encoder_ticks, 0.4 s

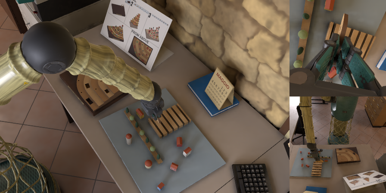R joints 128 16 2 97 -1 -20 -104, 822 -306 131, 21 15 -97, 98 1 22, 7. Torso joints 650. Base. Camera 427 -886 1217, 30 51 -81, 86 -51 0
3499,2229,2073,3147,2041,1824,869,7,650,0,0,2048

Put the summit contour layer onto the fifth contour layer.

3527,2317,2142,3268,1999,2073,813,0,650,0,0,2048
